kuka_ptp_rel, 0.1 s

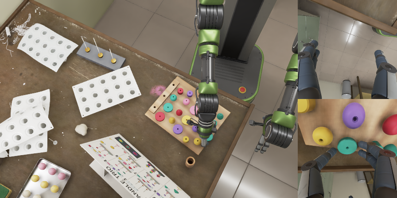R joints -13 31 45 -2 -37 -156, 678 -48 27, -3 23 -97, -100 7 5, 50, tips 0 -34 146, 12 33 146, -12 33 147. L joints -5 46 31 4 -116 6, 628 164 94, 0 0 -100, -100 0 0, 126, tips 0 75 145, 12 -74 147, -12 -74 147. Torso joints 691. Camera 1074 -136 1357, -35 -16 -92, -28 96 -6

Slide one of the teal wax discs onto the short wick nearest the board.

R: PTP_REL {A1 0.01, A2 0.06, A3 -0.11, A4 0.01, A5 0.04, A6 -0.01}
R: GRIP(48.8)
R: SET_thumb({thumb_x 0.0, thumb_y 2.0, thumb_z -0.1})
R: SET_index({index_x 0.0, index_y -1.9, index_z 0.0})
R: SET_middle({middle_x 0.0, middle_y -1.9, middle_z 0.0})
L: PTP_REL {A1 0.00, A2 0.09, A3 -0.19, A4 0.00, A5 0.09, A6 -0.01}
